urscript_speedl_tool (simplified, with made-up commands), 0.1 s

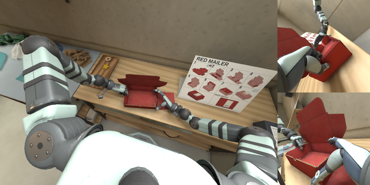R 102 619 268, -94 33 4, -5 -27 96, 81, tips 1 -21 97, 18 109 91, 3 109 91, -12 113 87. L -91 629 315, 33 94 -4, -94 33 9, 0, tips 12 -31 102, 13 -50 104, 5 -38 52, -8 -36 47. Base. Head 17 62. Camera 1461, 0 88 47, 100 0 0

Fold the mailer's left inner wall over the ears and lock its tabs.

right: speedl(in_tool([0.000, 0.000, 0.000, 0.00, 0.00, 0.00]), a=5)
right: rq_move(0)
right: set_thumb([0.000, 0.000, 0.000])
right: set_index([0.000, 0.000, 0.000])
right: set_middle([0.000, 0.000, 0.000])
right: set_ring([0.000, 0.000, 0.000])
left: speedl(in_tool([0.000, 0.000, 0.000, 0.00, 0.00, 0.00]), a=5)
left: rq_move(255)
left: set_thumb([0.000, 0.000, 0.000])
left: set_index([0.000, 0.000, 0.000])
left: set_middle([0.000, 0.000, 0.000])
left: set_ring([0.000, 0.000, 0.000])
set_base([0.000, 0.000, 0.00])
set_head([0.00, 0.00])
